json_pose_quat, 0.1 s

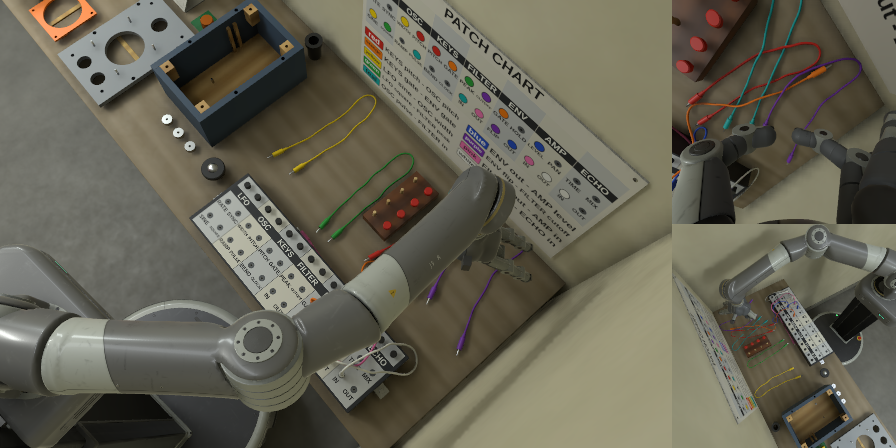R 680 -398 105, 1 -9 -100, 56 -83 8, 18, tips 0 -22 157, 30 125 157, 0 20 160, -30 124 157. Base. Camera 311 -425 1184, 23 22 -95, 66 -75 -2
{"arm": {"position": [0.680, -0.398, 0.105], "rotation": [0.043, 0.956, 0.291, -0.006], "gripper": 0.018, "thumb": [0.000, -0.022, 0.157], "index": [0.030, 0.125, 0.157], "middle": [0.000, 0.020, 0.160], "ring": [-0.030, 0.124, 0.157]}, "base": [0.000, 0.000, 0.000]}

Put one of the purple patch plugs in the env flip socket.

{"arm": {"position": [0.680, -0.397, 0.097], "rotation": [0.084, 0.930, 0.341, -0.107], "thumb": [0.000, -0.022, 0.158], "ring": [-0.030, 0.124, 0.158]}}
